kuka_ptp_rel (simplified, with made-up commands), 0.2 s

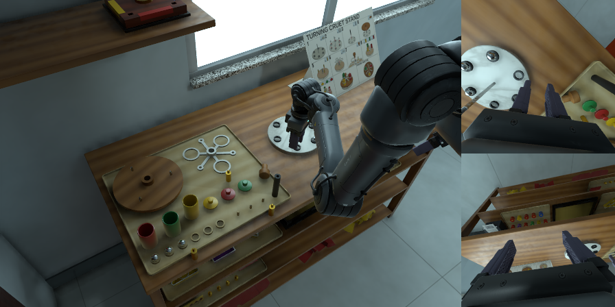R joints -35 19 -16 135 -12 -71 17, 287 -158 144, 40 14 -91, -34 94 0, 94. L joints 2 7 -15 99 37 -102 23, 431 230 101, 1 0 -100, -70 71 0, 31. Torso joints 568. Base. Camera -324 625 923, 67 -15 -73, -22 -98 0

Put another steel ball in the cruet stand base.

R: PTP_REL {A1 -0.09, A2 -0.03, A3 0.07, A4 0.09, A5 -0.07, A6 -0.04, A7 0.00}
L: PTP_REL {A1 -4.23, A2 3.22, A3 4.17, A4 5.68, A5 4.22, A6 -2.57, A7 4.69}
L: GRIP(33.7)
